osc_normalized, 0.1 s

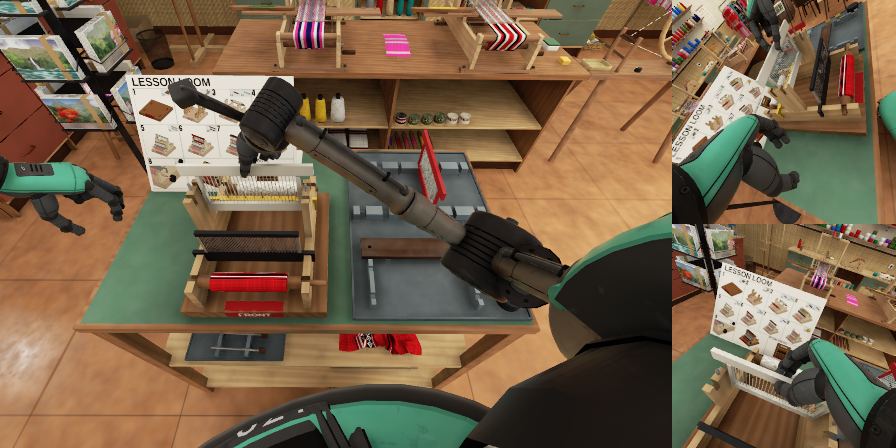R 533 -19 1056, 13 36 -92, 94 -34 0, 3, tips 15 39 124, 23 58 125, 6 57 125, -10 43 56, -22 42 51. L 543 256 1007, 0 0 -100, -32 95 0, 44, tips 15 -17 124, 24 -76 125, 6 -77 125, -10 -40 66, -21 -39 60. Base. Head -20 51. Camera 81 -26 1427, 58 -22 -79, -35 -94 1

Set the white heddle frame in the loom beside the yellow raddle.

[-0.002, -0.001, -0.028, 0.000, 0.000, 0.000, 1.00, 0.000, 0.000, 0.000, 0.000, 0.000, 0.000, 0.000, 0.000, 0.000, 0.000, 0.000, 0.000, 0.000, 0.000, 0.000, 0.000, 0.000, 0.000, 0.000, 0.000, 0.000, 0.07, 0.000, 0.000, 0.000, 0.000, 0.000, 0.000, 0.000, 0.000, 0.000, 0.000, 0.000, 0.000, 0.000, 0.000, 0.000, 0.000, 0.000, 0.000, 0.000, 0.000]
